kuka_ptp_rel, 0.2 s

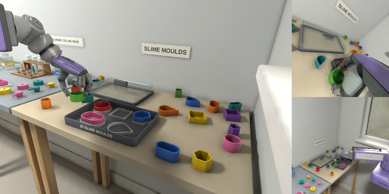R joints -28 87 14 -36 -77 78, 575 166 71, 0 0 -100, 71 -71 0, 44, tips 15 15 122, 24 74 123, 6 75 123, -8 30 74, -17 31 65. Torso joints 602. Base. Camera 183 -323 293, 82 44 -37, 49 -87 3

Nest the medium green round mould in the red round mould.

PTP_REL {A1 5.75, A2 0.18, A3 -1.9, A4 1.95, A5 5.79, A6 -9.00}
GRIP(29.3)
SET_thumb({thumb_x 0.7, thumb_y -3.1, thumb_z 0.5})
SET_index({index_x 0.3, index_y 1.0, index_z 0.2})
SET_ring({ring_x 0.1, ring_y -0.5, ring_z -2.1})
SET_little({little_x -0.1, little_y 0.1, little_z -1.3})
